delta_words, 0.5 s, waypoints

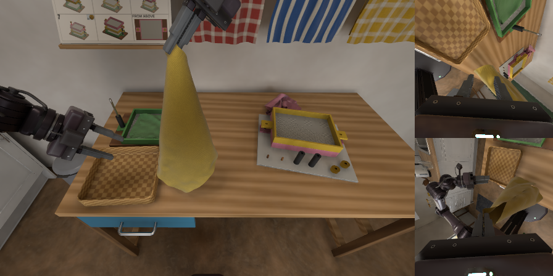R -60 124 327, -58 75 -33, 71 66 25, 2. L -247 368 308, 64 74 20, 50 -60 63, 45. Base. Head 0 47. Camera 594, 0 73 68, 100 0 0

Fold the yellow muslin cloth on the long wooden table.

R close 2 L right 0
